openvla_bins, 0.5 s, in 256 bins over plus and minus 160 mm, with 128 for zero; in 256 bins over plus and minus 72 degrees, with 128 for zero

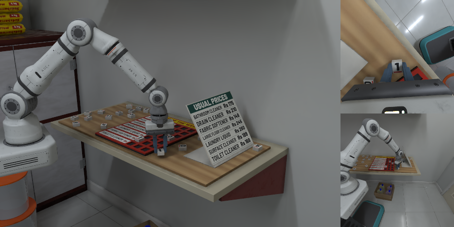R -40 146 1463, 2 95 31, -99 7 -13, 27. Base. Camera 1501, -1 -95 -31

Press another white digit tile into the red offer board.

97 97 146 127 64 108 41 128 128 128
